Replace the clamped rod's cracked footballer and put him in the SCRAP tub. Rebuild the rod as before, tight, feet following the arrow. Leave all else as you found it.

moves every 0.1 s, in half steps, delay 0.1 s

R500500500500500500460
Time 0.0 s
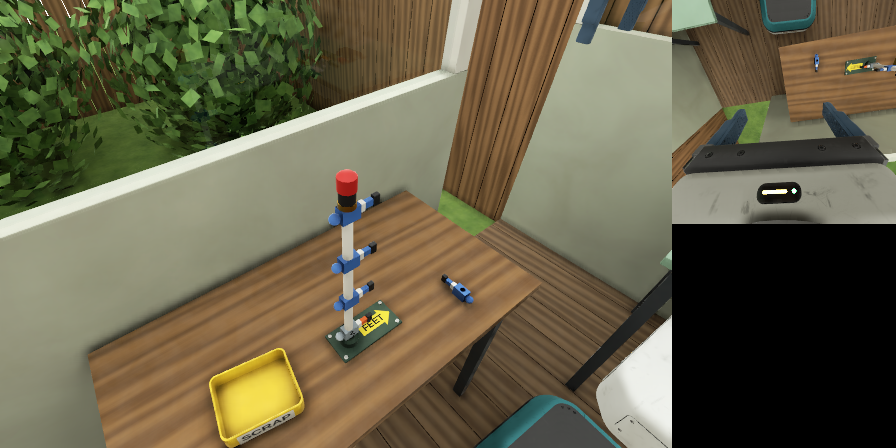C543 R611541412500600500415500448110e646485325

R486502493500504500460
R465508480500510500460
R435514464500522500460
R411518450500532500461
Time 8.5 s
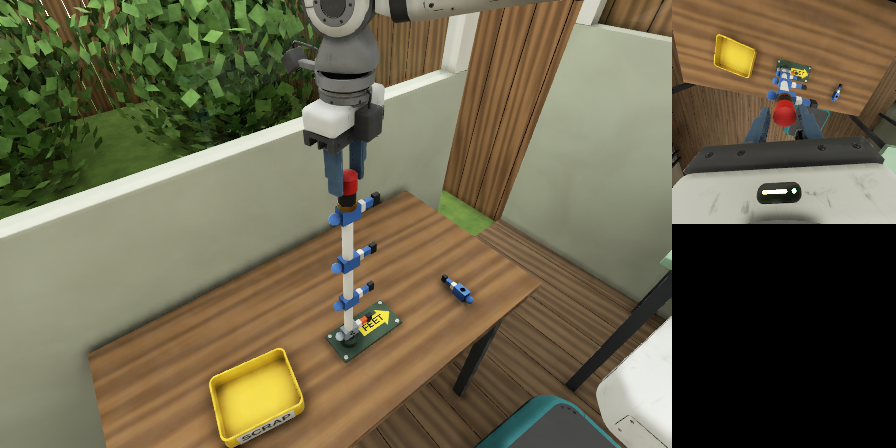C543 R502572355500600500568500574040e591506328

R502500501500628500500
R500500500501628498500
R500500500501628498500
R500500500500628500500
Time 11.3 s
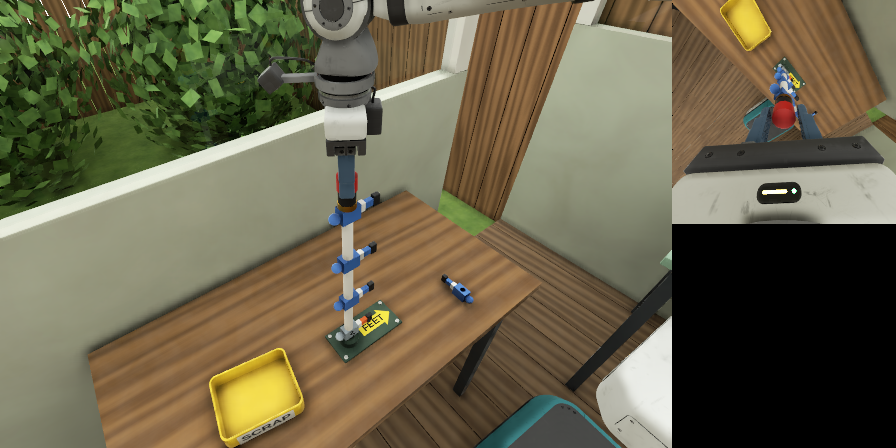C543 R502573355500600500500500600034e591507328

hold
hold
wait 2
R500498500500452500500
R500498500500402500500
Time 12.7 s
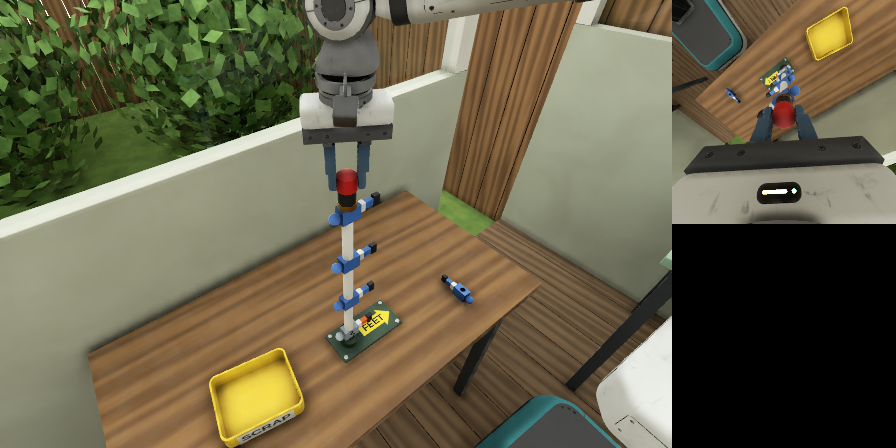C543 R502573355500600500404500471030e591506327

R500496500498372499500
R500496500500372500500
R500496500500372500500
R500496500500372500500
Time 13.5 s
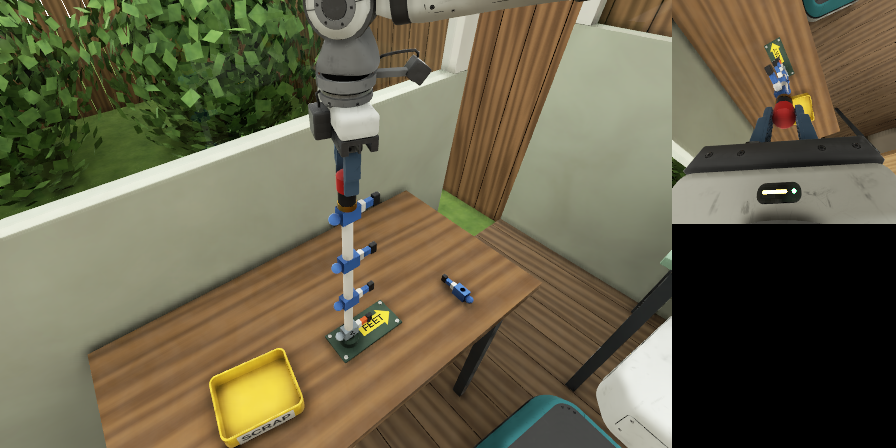C543 R502573355499600500547500412030e591506328

R498494499500372500500
R498494499500372500500
R498494499500372500500
R498494499501372498500
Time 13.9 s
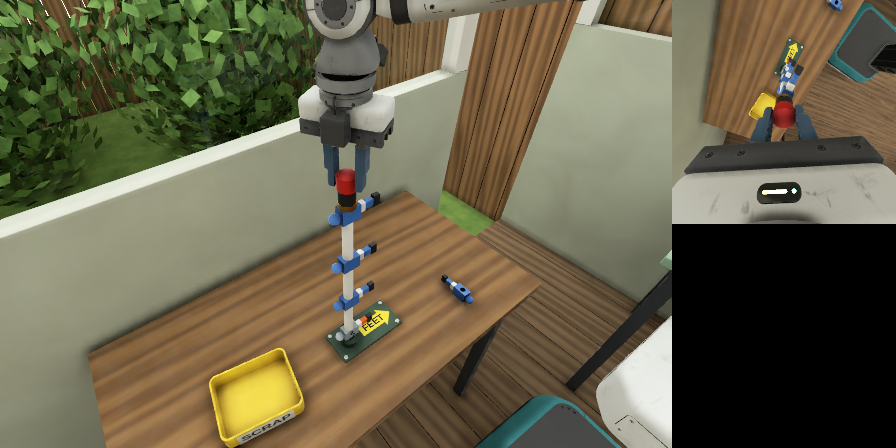C543 R502573355499600500598501481030e591506328

R499494497501372498500
R501494498501372498500
R501494498501372498500
R501494498501380498500
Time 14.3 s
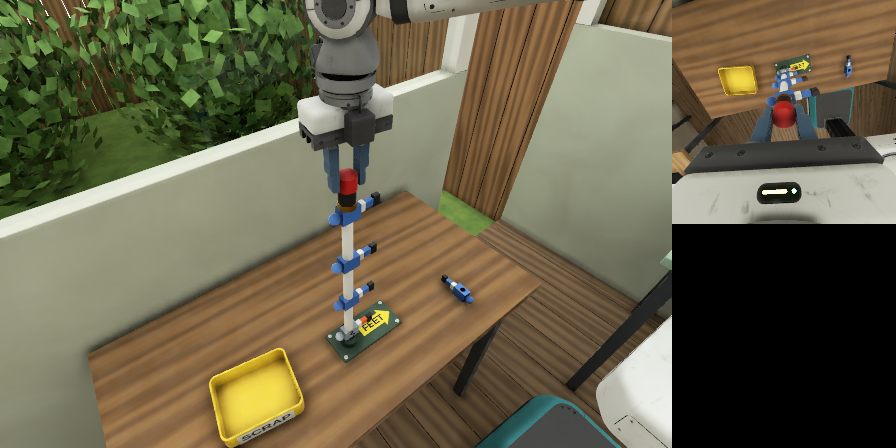C543 R502573355499600500584501555030e591506327

R501494498501422498500
R501494498501466498500
hold
hold
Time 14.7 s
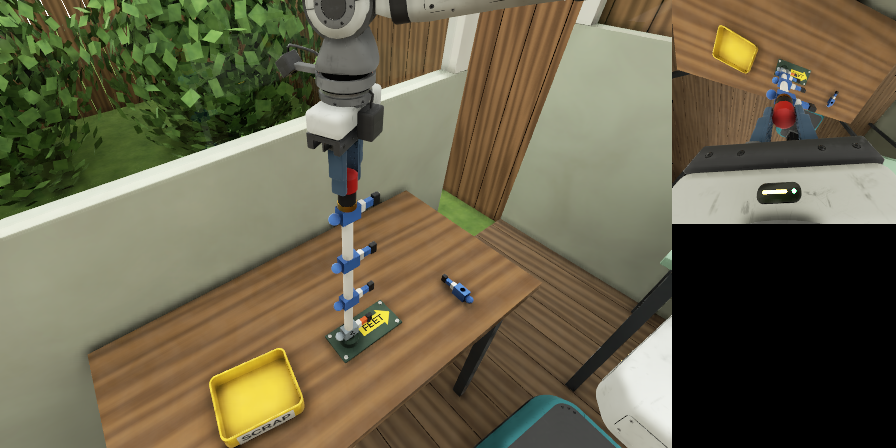C543 R502573355499600500550500587030e591506328

R500494500501502498510
hold
hold
R501502498500500500500
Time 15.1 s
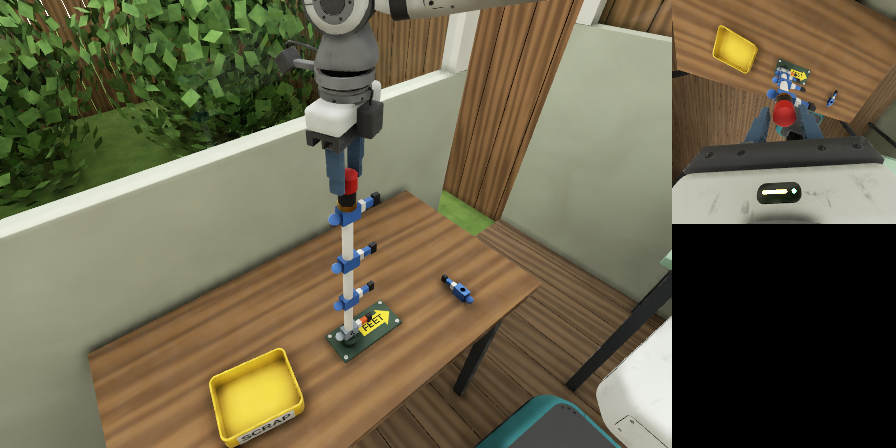C543 R502572355500600500551500586040e591506328

R500502500500508500500
R503500499500548500500
R502500501500594500500
R500500500500622500500
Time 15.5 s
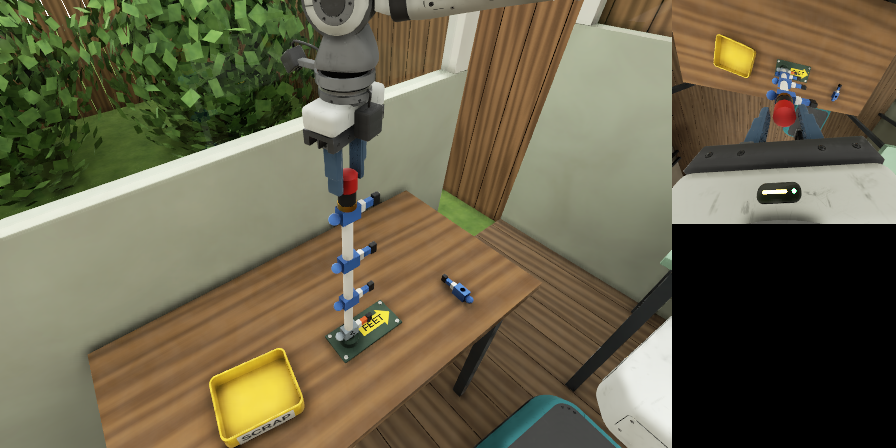C543 R502572355500600500567500574040e591506328

R500500500500628500500
R500500500500628500500
R500500500500628500500
R500500500500628500500
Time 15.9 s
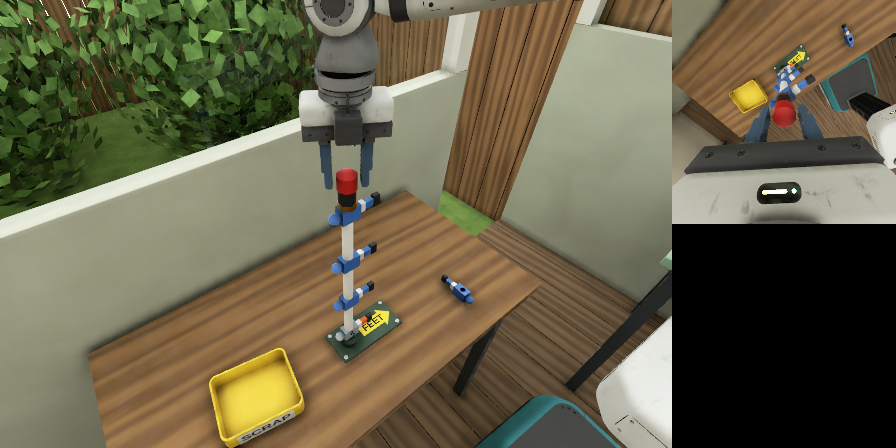C543 R502572355500600500600500495040e591506328

R500500500500628500500
R500500500501628498500
R500500500501628498500
R500500500500628500500
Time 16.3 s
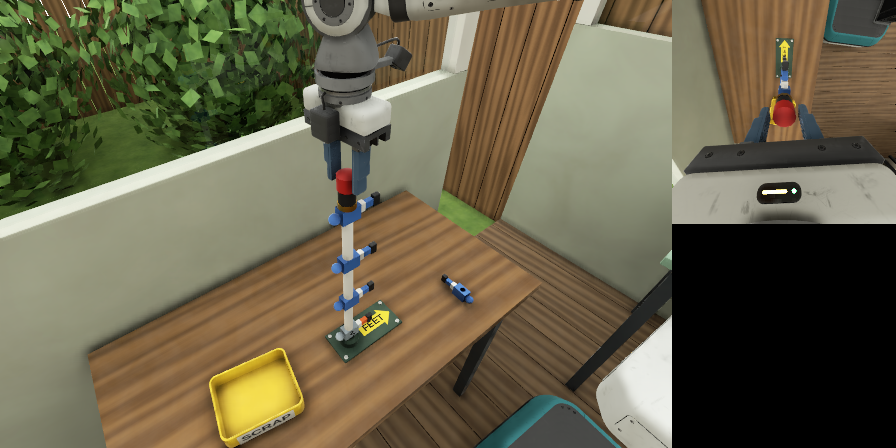C543 R502572355500600500550500413040e591507328

R501500498502628501500
R503500499502628501500
R500500500500626500500
R500500500500628500500
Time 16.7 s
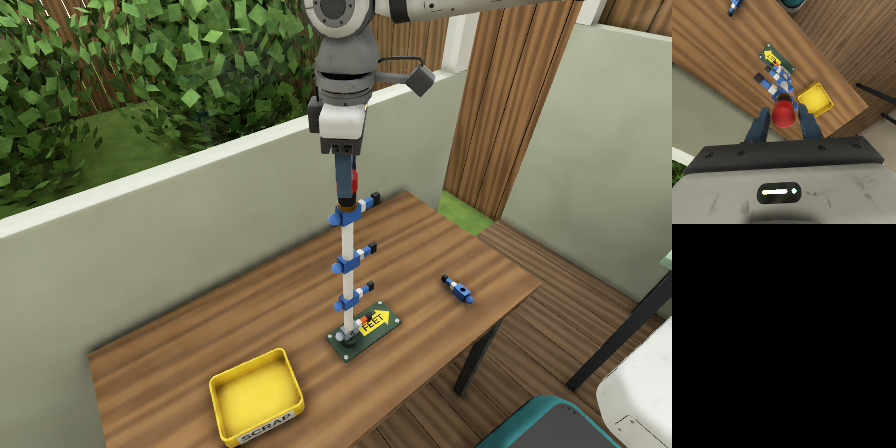C543 R502572355500600500465500406040e591506327

R500500500500628500500
R501500498500628500500
R500500500500628500500
R499500502502628501500
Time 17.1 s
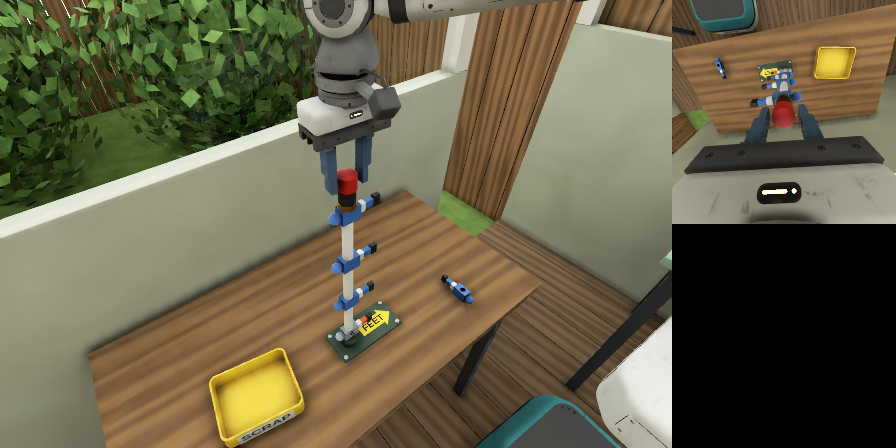C543 R502573355500600500405500468040e591507328

R500500500502628501500
R501498498500628500500
R500498500500628500500
R499500502500628500500
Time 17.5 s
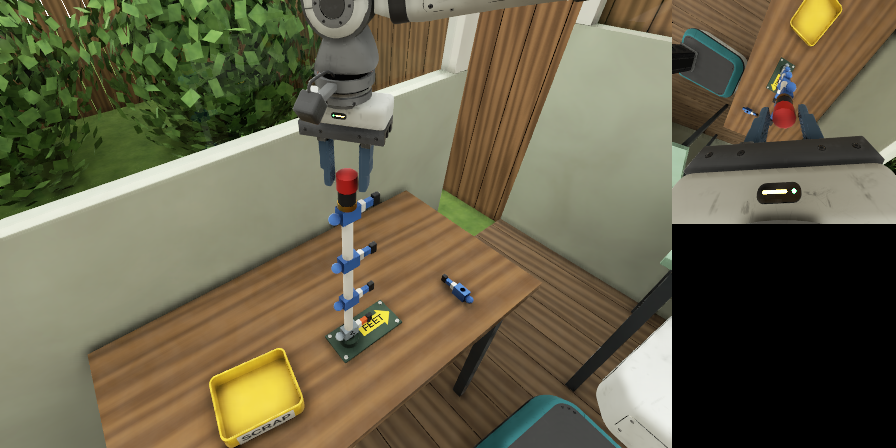C543 R502572355500600500410500544040e591507328

R500502500502626501500
R503500499502626501500
R501500498502620501460
R500500500500580500500
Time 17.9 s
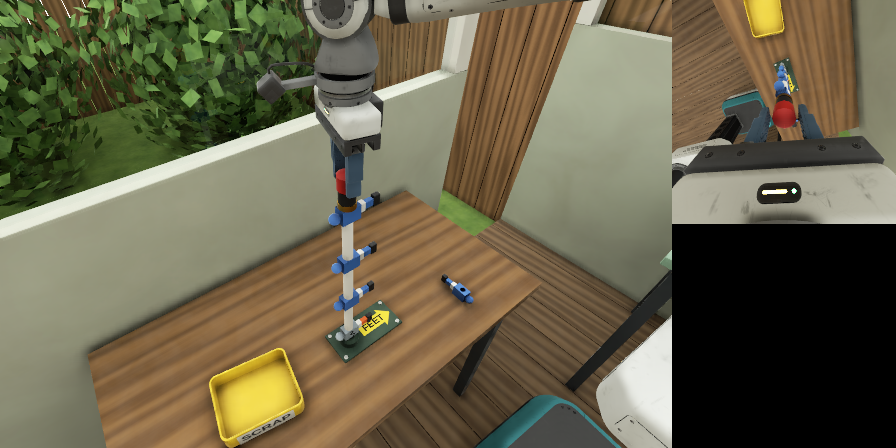C543 R502573355500600500476500597040e591507328

hold
R500498500500506500500
hold
hold
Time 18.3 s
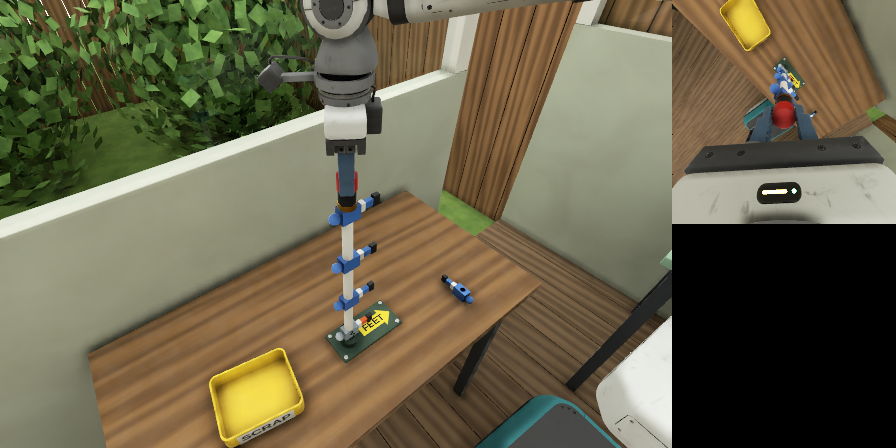C543 R502573355500600500501500600031e591507328

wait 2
R500498500500450500500
R500498500500400500500
R500498500500374500500
R500498500500374500500
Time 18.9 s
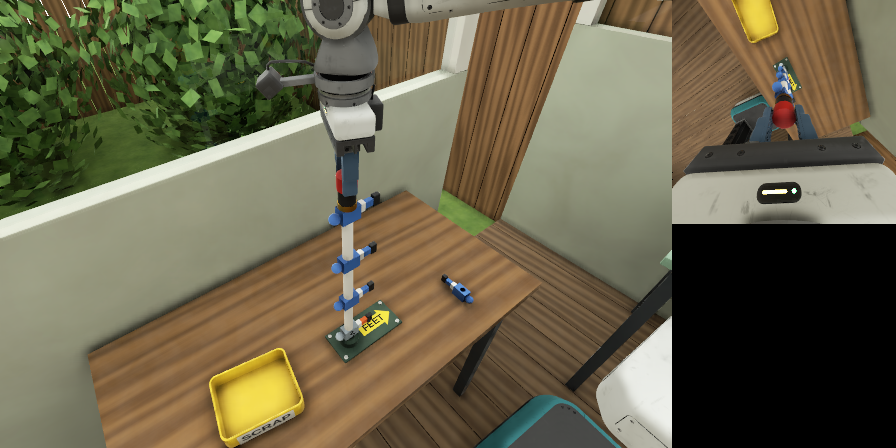C543 R502573355500600500459500591031e591507327

R500498500498372499500
R500498500498372499500
R500498500498372499500
R500496500498372499500
